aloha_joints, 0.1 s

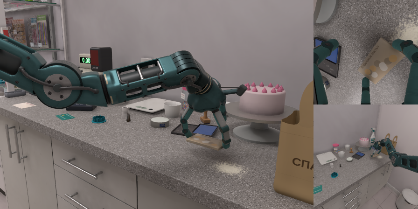R joints -2 52 50 41 -54 134, 751 120 70, 29 24 -93, -72 -59 -37, 116, tips 0 -67 153, 57 33 152, -57 33 152. Torso joints 692. Camera 467 -578 332, 17 95 -24, 98 -18 0
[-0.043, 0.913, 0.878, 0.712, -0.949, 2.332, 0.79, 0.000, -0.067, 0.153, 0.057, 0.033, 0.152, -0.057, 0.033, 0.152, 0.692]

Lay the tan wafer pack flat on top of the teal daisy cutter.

[-0.059, 0.887, 0.943, 0.702, -0.985, 2.353, 0.69, 0.000, -0.067, 0.153, 0.051, 0.029, 0.153, -0.051, 0.029, 0.153, 0.692]
